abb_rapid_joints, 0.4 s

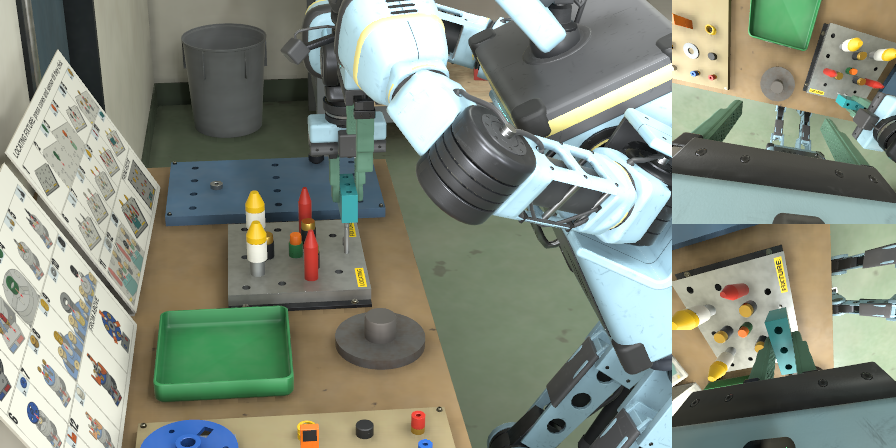R joints 130 22 -90 112 -75 90 0, 397 -42 110, -1 0 -100, -100 -1 1, 24. L joints 143 37 -78 105 -59 110 -104, 401 163 281, 0 0 -100, 0 -100 0, 110. Torso joints 416. Base. Camera 541 1476 855, -7 -88 -46, -100 9 0
T_ROB_R: MoveAbsJ [130.2,22.1,-90.0,112.3,-75.1,89.9,-0.3], vmax, fine, tool0;
T_ROB_R: g_MoveTo 23.7;
T_ROB_L: MoveAbsJ [143.4,37.5,-77.9,105.5,-59.3,110.3,-103.8], vmax, fine, tool0;
T_ROB_L: g_MoveTo 110.0;
Set_torso [416.4];
Set_base [0.0,0.0,0.0];

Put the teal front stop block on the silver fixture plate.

T_ROB_R: MoveAbsJ [129.8,21.6,-90.5,112.2,-75.9,89.7,0.4], vmax, fine, tool0;
T_ROB_R: g_MoveTo 0.0;
Set_base [-0.1,0.1,0.0];
